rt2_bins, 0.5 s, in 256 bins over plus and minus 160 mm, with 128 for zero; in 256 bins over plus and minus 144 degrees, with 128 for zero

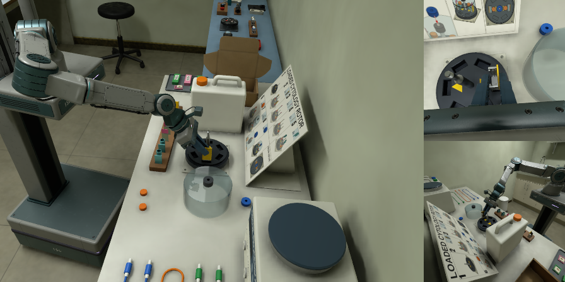R 707 -99 93, 63 13 -77, 19 -98 0, 15. Base. Camera 903 -927 857, -16 75 -65, 97 25 6

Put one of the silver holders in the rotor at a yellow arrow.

0 128 128 120 128 129 128 228 128 128 128
